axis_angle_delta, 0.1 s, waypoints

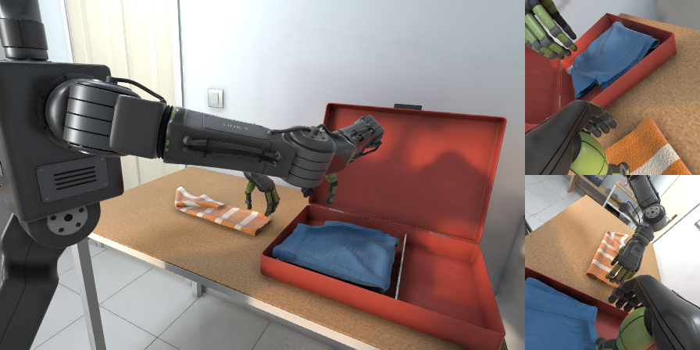R 559 -318 172, -1 0 -100, -1 100 0, 54, tips 15 12 124, 21 81 125, 4 82 125, -13 82 121, -27 84 109. L 553 -112 66, -1 5 -100, -18 98 5, 53, tips 15 -13 124, 21 -81 125, 4 -81 126, -13 -82 122, -28 -84 109. Base. Camera -167 -682 501, 75 58 -33, 62 -78 4

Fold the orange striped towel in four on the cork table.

right position: 0.0 0.0 0.0; rotation: -0.77 -0.03 -0.64 0.2; gripper: 5.5; thumb: 0.0 0.0 0.0; index: 0.0 0.0 0.0; middle: 0.0 0.0 0.0; ring: 0.0 -0.1 0.0; little: 0.0 0.0 0.0
left position: 0.0 0.1 0.1; rotation: -0.30 -0.84 0.45 0.5; gripper: 5.3; thumb: 0.0 0.0 0.0; index: -0.1 0.0 0.0; middle: 0.0 -0.1 -0.1; ring: 0.0 0.0 0.0; little: 0.0 0.0 0.0
base: 0.0 0.0 0.0
